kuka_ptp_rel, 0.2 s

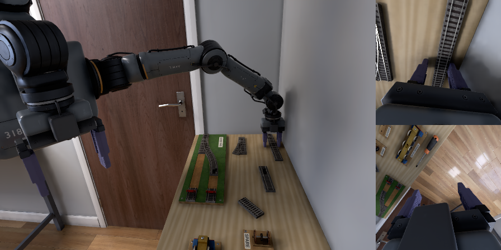R joints 157 2 -134 113 -27 48 -158, 392 -13 318, 0 0 -100, 0 -100 0, 94. L joints 105 56 147 51 29 43 90, 322 800 18, 1 1 -100, 78 63 1, 50. Torso joints 589. Base. Camera 783 -72 522, -71 59 -37, 66 74 -10

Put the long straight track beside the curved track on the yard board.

L: GRIP(47.3)
